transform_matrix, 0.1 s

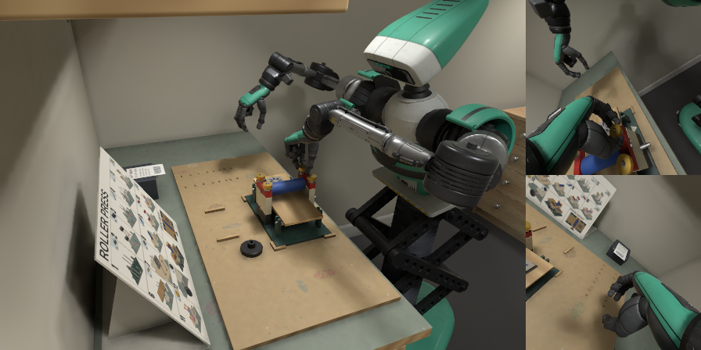R 456 -309 986, 0 0 -100, 100 -1 0, 32, tips 15 24 124, 24 71 125, 6 71 125, -10 41 66, -21 39 59. L 392 -49 948, 0 0 -100, -9 100 0, 21, tips 16 -29 125, 25 -64 126, 6 -65 125, -10 -43 56, -22 -42 51. Base. Camera 831 767 1415, -32 -82 -47, -93 36 1
right matrix: 0.006 1.000 -0.003 0.456 1.000 -0.006 -0.002 -0.309 -0.002 -0.003 -1.000 0.986; gripper: 0.032; thumb: 0.015 0.024 0.124; index: 0.024 0.071 0.125; middle: 0.006 0.071 0.125; ring: -0.010 0.041 0.066; little: -0.021 0.039 0.059
left matrix: -0.996 -0.092 0.000 0.392 -0.092 0.996 0.002 -0.049 0.000 0.002 -1.000 0.948; gripper: 0.021; thumb: 0.016 -0.029 0.125; index: 0.025 -0.064 0.126; middle: 0.006 -0.065 0.125; ring: -0.010 -0.043 0.056; little: -0.022 -0.042 0.051
base: 0.000 0.000 0.000

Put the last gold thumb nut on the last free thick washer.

right matrix: 0.006 1.000 -0.004 0.456 1.000 -0.006 -0.002 -0.309 -0.002 -0.004 -1.000 0.986; thumb: 0.015 0.023 0.124; little: -0.021 0.039 0.060
left matrix: -0.988 -0.156 -0.005 0.392 -0.156 0.988 0.005 -0.048 0.004 0.006 -1.000 0.948; gripper: 0.027; thumb: 0.014 -0.024 0.125; index: 0.025 -0.069 0.126; middle: 0.006 -0.070 0.125; ring: -0.010 -0.042 0.058; little: -0.022 -0.042 0.052
